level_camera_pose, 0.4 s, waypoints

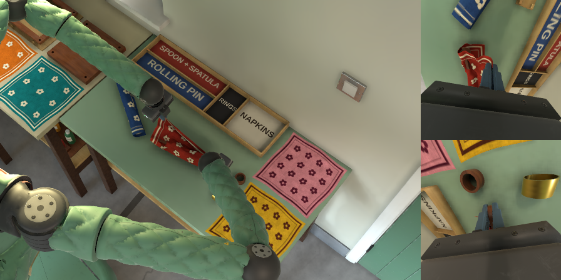R 51 1783 809, 20 94 27, -59 34 -74, 9. L -167 1678 991, 12 98 13, 63 -18 75, 2. Base. Camera 1809, 0 88 47, 100 0 0
R513946452520594527441534426009 L458919498512598513563482575002 B500500500

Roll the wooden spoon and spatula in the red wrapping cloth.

R513946452521594527441534426005 L460921498511598513563482575001
